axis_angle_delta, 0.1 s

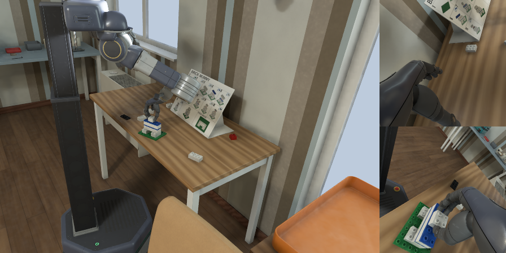R 290 33 104, -2 2 -100, -58 81 3, 26, tips 15 26 124, 24 68 126, 6 67 126, -10 43 56, -22 41 51. L 400 583 202, 0 0 -100, -83 56 0, 96, tips 15 12 123, 21 -106 124, 4 -106 125, -13 -107 122, -28 -104 102. Base. Camera -90 -1272 765, 37 80 -46, 92 -39 6

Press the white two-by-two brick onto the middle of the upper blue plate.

right position: 0.0 0.1 -0.3; rotation: -0.29 0.96 0.05 0.4; gripper: 1.1; thumb: 0.2 2.2 -0.7; index: -0.2 -1.2 -0.3; middle: -0.1 -1.3 -0.5; ring: 0.0 0.0 0.0; little: 0.0 0.0 0.0
left position: 0.0 0.0 0.0
